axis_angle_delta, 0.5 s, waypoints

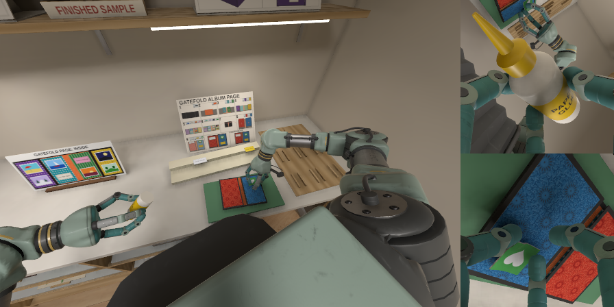R 363 -313 45, -17 34 -93, 16 94 31, 28, tips 0 -25 147, 19 11 146, -18 10 146. L 359 106 257, 4 -94 -34, 99 0 12, 35, tips 0 34 146, 18 -11 144, -17 -13 144. Base. Head -29 49. Camera 94 -38 686, 58 -31 -75, -48 -88 0

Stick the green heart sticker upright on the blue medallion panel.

right position: 0.3 0.1 -0.4; rotation: -0.70 0.71 -0.08 13.3; gripper: 0.6; thumb: 0.0 0.9 -0.2; index: -0.7 -0.3 -0.2; middle: 0.7 -0.4 -0.2
left position: 0.0 0.1 0.0; rotation: -0.60 0.79 0.11 0.3; gripper: 2.0; thumb: 0.0 -2.9 -1.3; index: -0.4 1.6 -0.6; middle: 0.6 2.0 -0.8
base: 0.0 0.0 0.0
head: 0.2 -0.1
